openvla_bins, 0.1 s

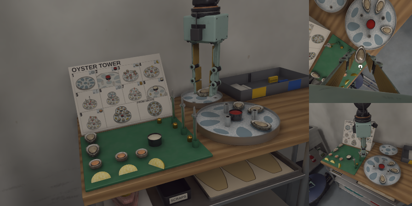R 177 -55 878, 7 92 38, 72 21 -66, 47. Base. Camera 505, -9 -92 -38

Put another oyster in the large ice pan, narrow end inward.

146 135 128 126 106 119 65 128 128 128
